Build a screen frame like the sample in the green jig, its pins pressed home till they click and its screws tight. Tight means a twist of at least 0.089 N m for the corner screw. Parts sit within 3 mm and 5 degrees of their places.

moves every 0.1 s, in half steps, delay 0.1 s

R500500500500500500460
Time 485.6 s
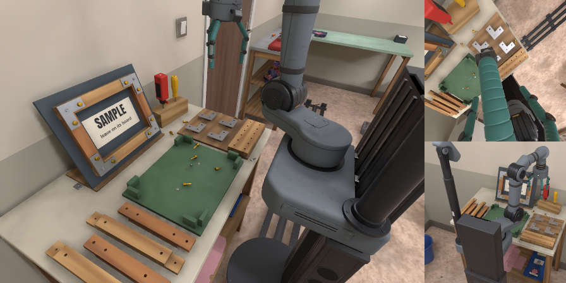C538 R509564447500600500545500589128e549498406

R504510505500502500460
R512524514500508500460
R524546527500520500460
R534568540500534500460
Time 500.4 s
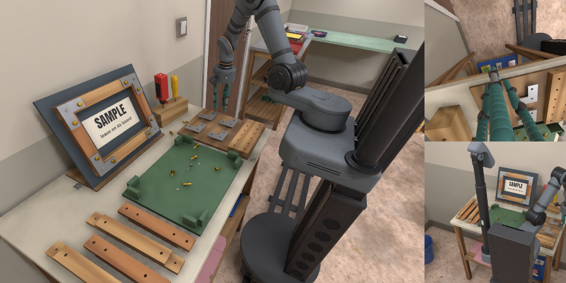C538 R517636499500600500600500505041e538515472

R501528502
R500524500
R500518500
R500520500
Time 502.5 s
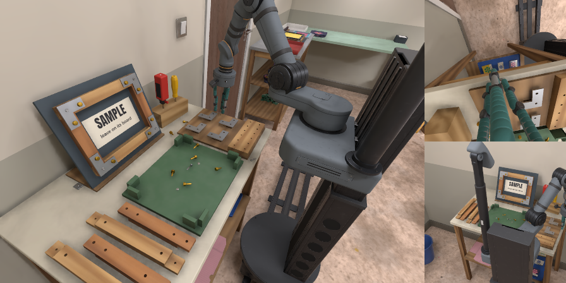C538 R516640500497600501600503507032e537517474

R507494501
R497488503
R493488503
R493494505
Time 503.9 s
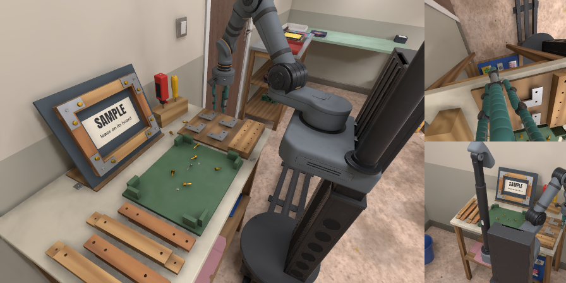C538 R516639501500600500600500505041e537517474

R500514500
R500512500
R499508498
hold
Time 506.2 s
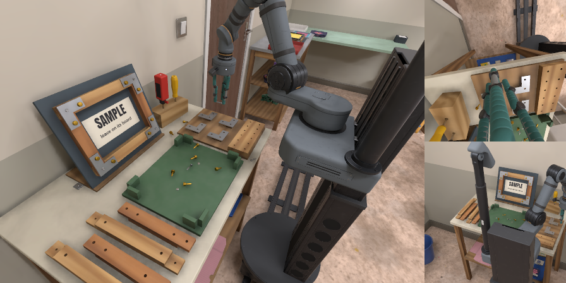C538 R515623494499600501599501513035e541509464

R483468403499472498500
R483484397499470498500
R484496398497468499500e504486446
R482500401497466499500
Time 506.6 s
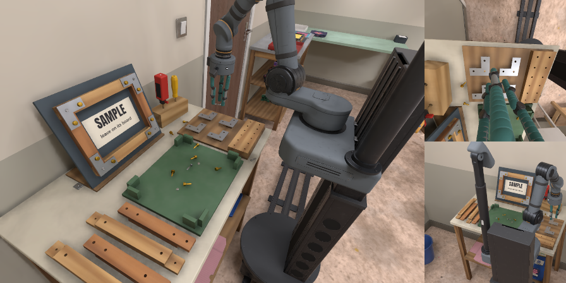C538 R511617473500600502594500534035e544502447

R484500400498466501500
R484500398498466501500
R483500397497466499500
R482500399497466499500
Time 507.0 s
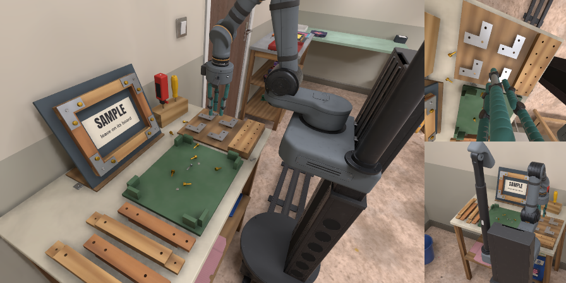C538 R508617451499600501581500558035e544500435

R482502401498466501500
R482500399498466501500
R484500398497466499500
R484500398498468501500
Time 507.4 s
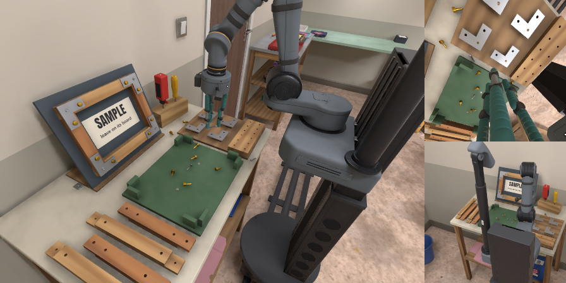C538 R504617428500600501563500577035e543499423

R482500401498470501500
R482500401500472500500
R482500401500474500500
R482500406498476501500
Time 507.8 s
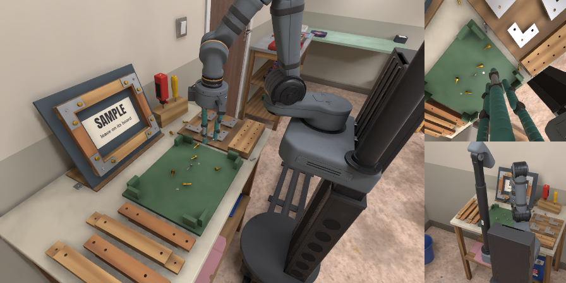C538 R500617406499600501544499590035e540500411

R485500413497480499500
R489500433498488501500
R491500454498494501500
R495500478
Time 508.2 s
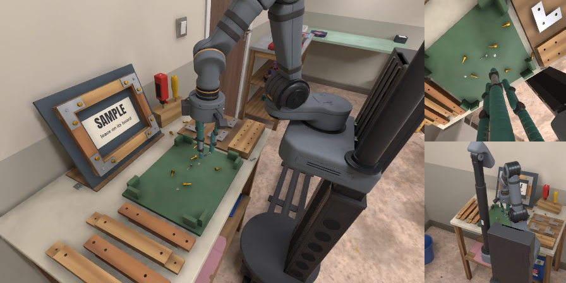C538 R497617388499600501532499595035e537501401

hold
hold
hold
hold
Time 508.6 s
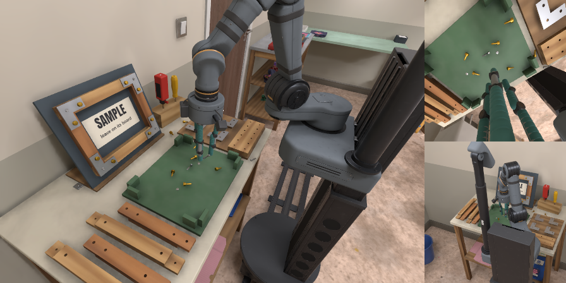C538 R497617387499600500532500595035e536501399

hold
R500508500e501508502
R500524500e501524502
R500540500e500538500
R500550500e495544498
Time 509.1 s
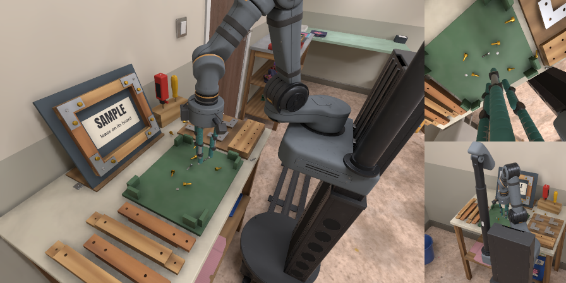C538 R497621387499600500532500595035e536504400

R500548500e495542498
R500542500e499540498
R500540500e502540499
R500540500e503540501
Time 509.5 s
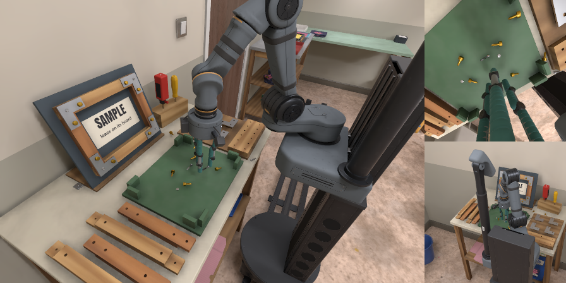C538 R497631387500600500532500595035e535513399

R500532500e508538503
R500516500e510526504
R500504500
hold
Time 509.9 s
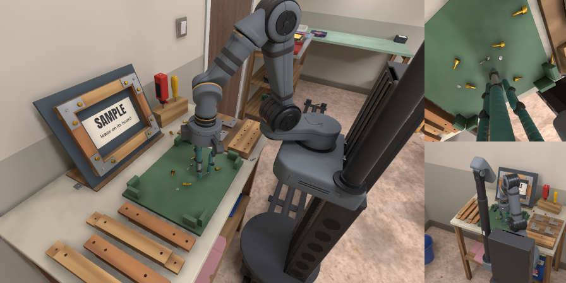C538 R497637387499600500532500595035e536521400

hold
hold
hold
R500506500
R501512502
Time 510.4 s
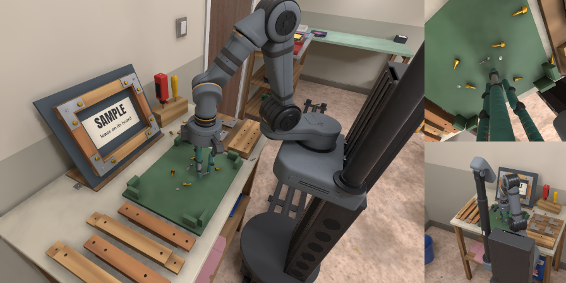C538 R497637387499600500532500595035e536521400

R501512502
R500510500
hold
hold
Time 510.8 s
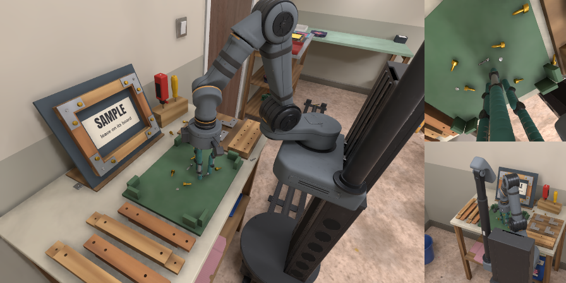C538 R497639387500600500532500595035e534522399

hold
R500500500500500500510
R500500500500500500508
hold
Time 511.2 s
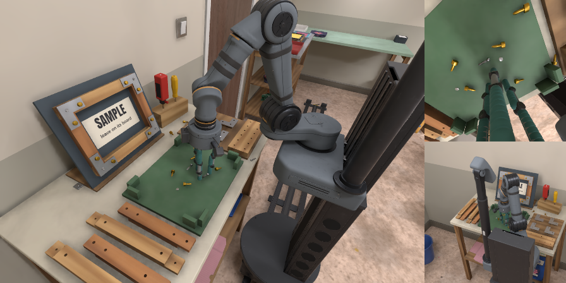C538 R497640387500600500532500595038e534522399

hold
R500490500
R500474500
R500466500500512500478
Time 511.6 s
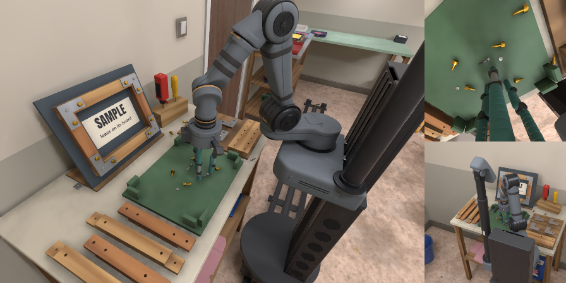C538 R497638387500600500532500595043e535521399

R501466502501536497500
R500470500505554496500
R502476499507562495500
R504478498505564496500
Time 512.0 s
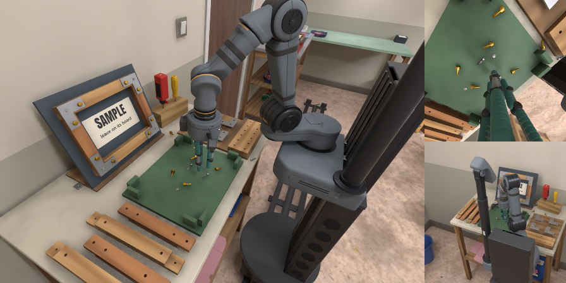C538 R497631387501600502559498581021e540520400

R504478500506564498500
R510482502507564497500
R513484499507564497500
R514490498508562499500
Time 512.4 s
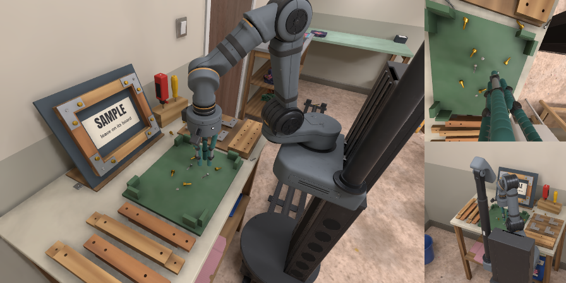C538 R499626387505600504590493543021e542520397

R517500499508564499500
R517510499510564498500
R512518502511562500500
R509524501511560500500
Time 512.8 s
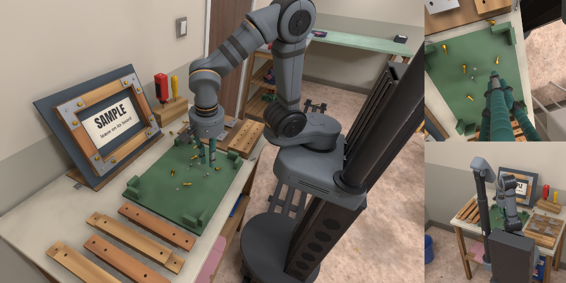C538 R502627387509599507599491495021e542520394

R506528500509552501500
R502526499507538501500
R500520500
R500512500500504500500
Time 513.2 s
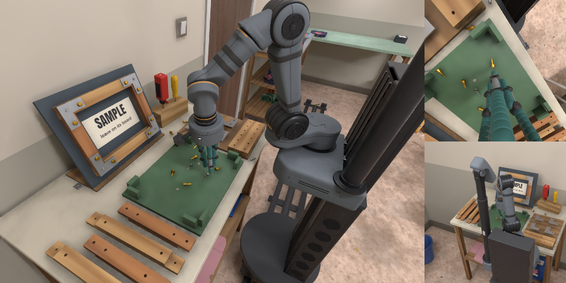C538 R503632387512599509592493461021e538521391

hold
hold
R500500500
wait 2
R500514500500496500500
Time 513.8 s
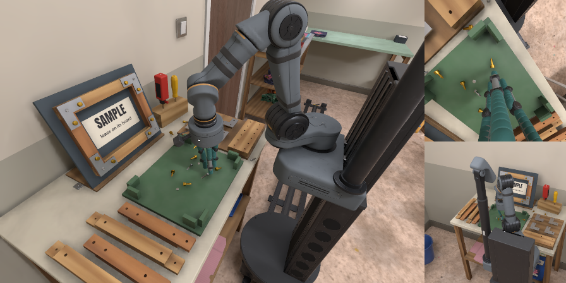C538 R503633387512599509592493461021e537521390

R500528500500494500500
R499528498
R500522500498498501500
R500512500
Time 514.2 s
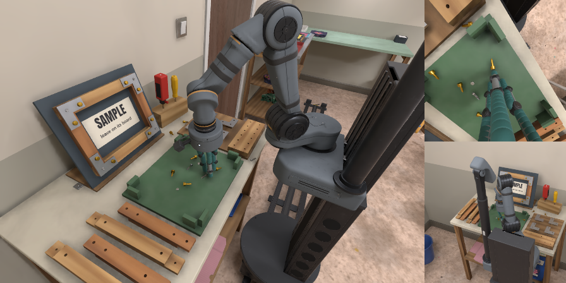C538 R503638387512599510593492463021e534523389

R498504501500500500489
hold
R500504500
hold
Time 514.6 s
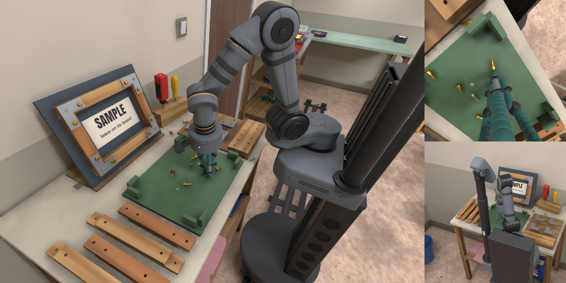C538 R503640387512599509593492464014e533523389

hold
R502482499500500500500
R503460501502498499497
R508438514509494496500
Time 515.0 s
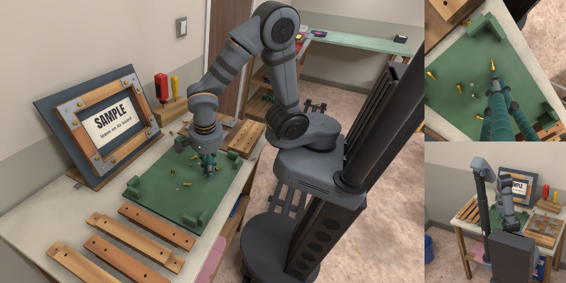C538 R503638387511599509593493464012e534522390

R519430529518488490500
R529444544522484486500
R537466558525482483500
R540480564528482479500
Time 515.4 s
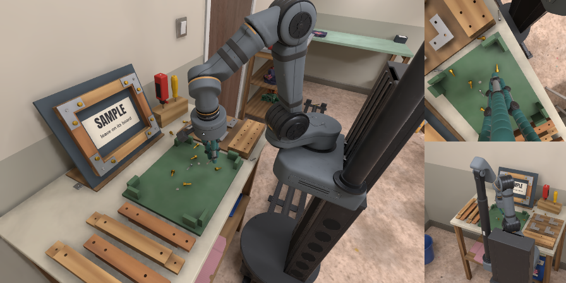C538 R507625393515597521595491470011e542520391

R541490563528482479500
R541496561528482479500
R541498561526484478500
R541498561526484478500
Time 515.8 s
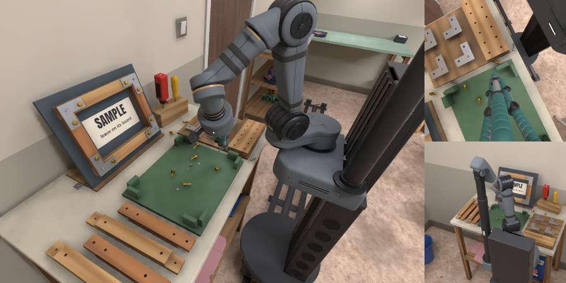C538 R516622407524587542597483481011e541520389

R541500563525484477500
R544506564525486477500
R543514562523488477500
R533524547518490482500
